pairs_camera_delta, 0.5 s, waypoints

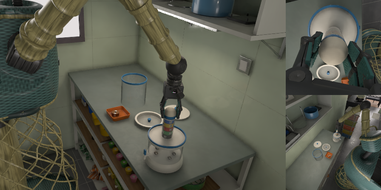R 123 80 1158, -6 88 47, -100 -4 -5, 56. Base. Camera 884, 7 -88 -47

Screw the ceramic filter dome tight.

position x=+0 y=-1 z=-1 rotation rx=-0.1 ry=+0.2 rz=+0.1 grip=+14 | base forward=+0 left=+0 turn_left=+0.0
